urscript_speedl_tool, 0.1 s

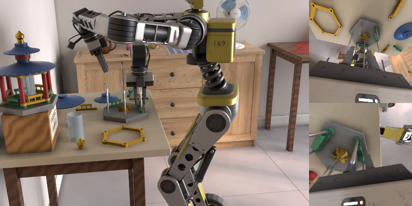R -72 505 1480, -1 100 0, 99 1 12, 21. L -203 344 1433, 34 94 4, -14 0 99, 37. Base. Camera 1358, -1 33 94, 100 2 0

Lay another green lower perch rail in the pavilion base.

speedl(in_tool([0.000, 0.000, 0.000, 0.00, 0.00, 0.00]), a=5) # right
rq_move(204) # right
speedl(in_tool([0.000, 0.000, 0.000, 0.00, 0.00, 0.00]), a=5) # left
rq_move(169) # left
set_base([0.000, 0.000, 0.00])
